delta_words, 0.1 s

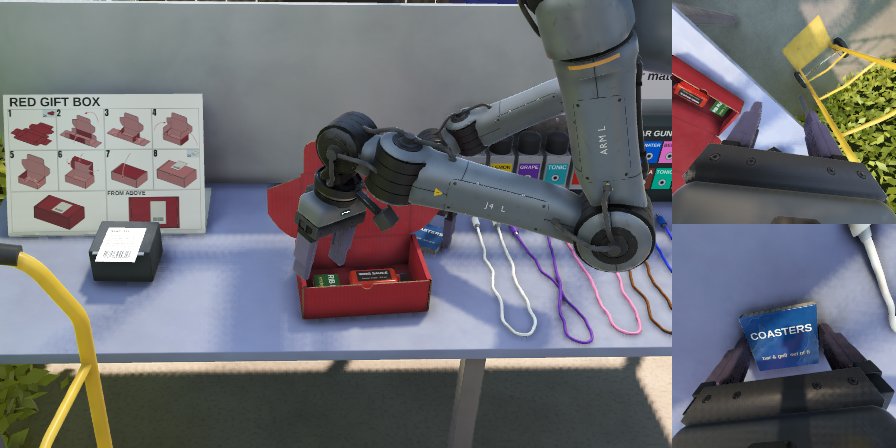R 214 982 1438, 0 100 0, 88 0 -47, 94. L -8 714 968, -17 98 3, -74 -11 -66, 60. Base. Camera 997, 1 56 83, 100 -2 0

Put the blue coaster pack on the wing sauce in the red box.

R right 0 tipaway 0 close 4 L right 0
